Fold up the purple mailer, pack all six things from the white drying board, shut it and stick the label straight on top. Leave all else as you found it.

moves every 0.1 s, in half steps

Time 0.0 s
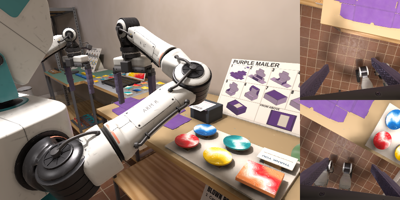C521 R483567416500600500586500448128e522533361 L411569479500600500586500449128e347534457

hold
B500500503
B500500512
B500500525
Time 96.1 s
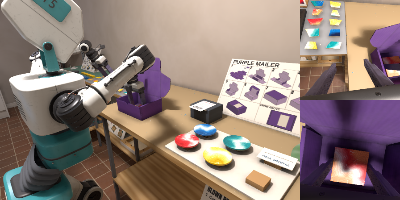C521 R476613514510599510568500427099e490528438 L435577561547586522567482428084e330535546

hold
hold
R502500501500500500521
hold
hold
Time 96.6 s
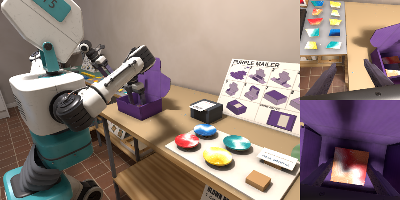C521 R476614514510599510568500427100e490528438 L435578561547586522567482428084e330535546

hold
hold
hold
R500492500
R500456500
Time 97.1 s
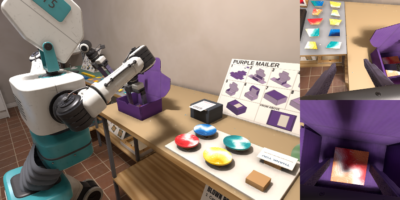C521 R476613514510599510568500427120e490528438 L435578561547586522567482428084e330535546

R500416500
R500400500e486458485
R504404493e486458483
R525426468
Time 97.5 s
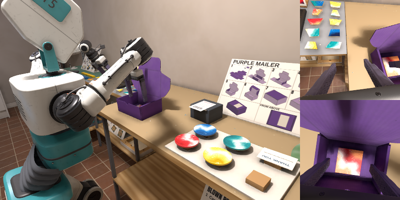C521 R476593513510599510568500427120e488520434 L435578561547586522567482428084e330535546

R550450442
R568474423
R576490413e549492411
R579498409e544496407
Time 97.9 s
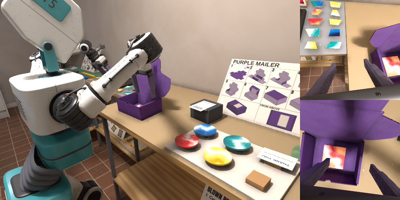C521 R488586500510599510568501427120e498517417 L435578561547586522567482428084e330535546

R579500409498502499500e540506408
R581500410498506499500e533510410
R582500413498512499500e525512414
R583502415498516499500e519516420
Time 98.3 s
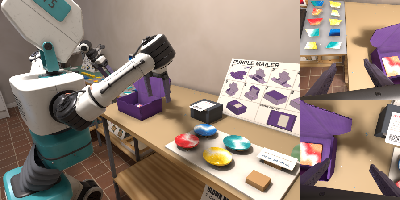C521 R505586480511599510566501425120e505519396 L435578561547586522567482428084e330535546

R585504416497520501500e513518424
R587502416498522499500e510520428
R587502416498524499500e506522433
R585504416498524499500e503522438
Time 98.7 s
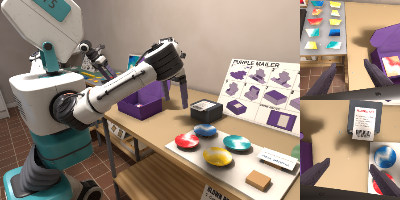C521 R527586459511599508551501414120e508523379 L435578561547586522567482428084e330535546

R585504416498522499500e502522442
R585504416500522500500e500522448
R584510419498522499500e499522458
R563538438499518497500e501526469
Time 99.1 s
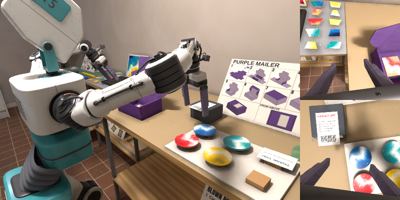C521 R543587442512599506538501408120e508529368 L435577561547586522567482428084e330535546

R542558461499512497500
R521542481
R506514495
hold
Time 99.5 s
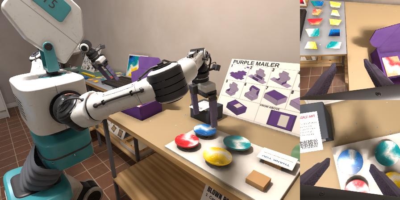C521 R551596435513599505531500405120e508533365 L435577561547586522567482428084e330535546

hold
R502530501
R504560501
R504562499
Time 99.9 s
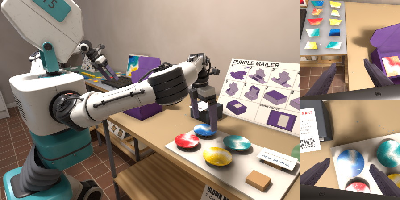C521 R551603435513599504531500405120e509535365 L435578561547586522567482428084e330535546

R502544501
R497522501
R500506500
hold
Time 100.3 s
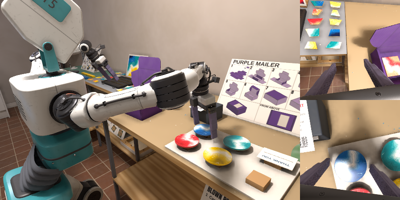C521 R552609435513599504531500405120e510537364 L435578561547586522567482428084e330535546

hold
R500500500500500500460
R500500500500500500460
R500500500500500500460
hold
R500500500500500500460
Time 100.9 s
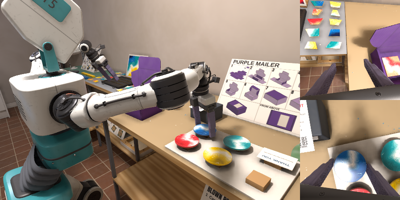C521 R552609435513599504531500405094e510537364 L435578561547586522567482428084e330535546

R500500500500500500460
R500492500500500500490
R499456502500500500490
R494418506500500500490
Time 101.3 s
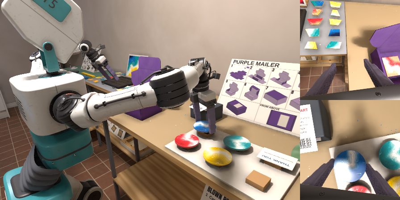C521 R552602435513599504531500405094e509536364 L435578561547586522567482428084e330535546

R471414526
R448432551500498500500
R430460570500496500500e498464541
R417480579500494500500e498464552
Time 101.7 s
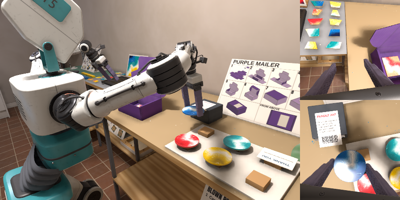C521 R541590445514599505533500405094e509529371 L435577561547586522567482428084e330535546

R413488582499494502500e498470558
R413490584501494503500e496472566
R413490584e491472568
R413490584502496501500e487474574
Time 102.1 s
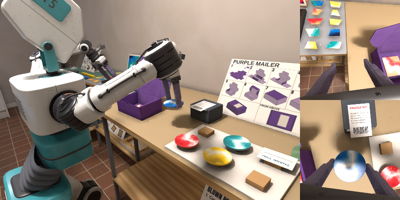C521 R522587463513599505536500407094e507522385 L435578561547586522567482428084e330535546

R415490584500494500500e483476581
R417492585e479478586
R416494587502498501500e472482588
R419494590e466486590
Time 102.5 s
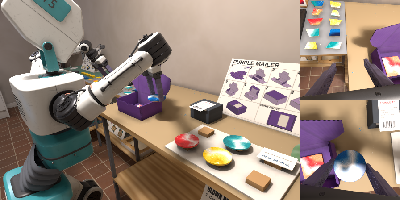C521 R501586485513599505539499408094e502517405 L435578561547586522567482428084e330534546

R421496591e460492592
R421496591e454498593
R421498591e446502592
R424504587e443508587
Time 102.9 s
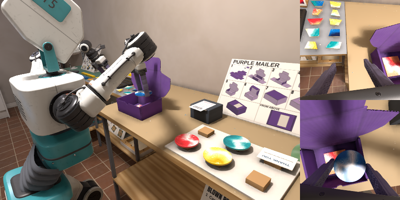C521 R483585505513599505539499408094e492516426 L435578561547586522567482428084e330535546

R441534567e459520569
R463566545e481530547
R485590522e502536526
R496596505e512538514
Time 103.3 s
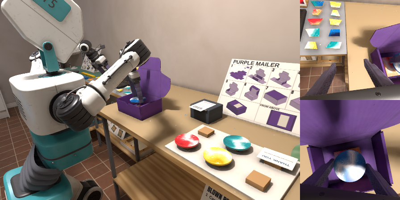C521 R476601514513599505539500408094e486522438 L435578561547586522567482428084e330534546

R501580498e512530508
R503556499
R503528499
hold
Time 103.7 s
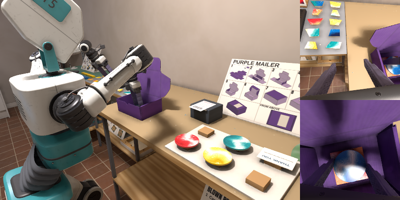C521 R476611514513599506539500408094e488528439 L435578561547586522567482428084e330535546

R500500500
hold
R500500500500500500526
hold
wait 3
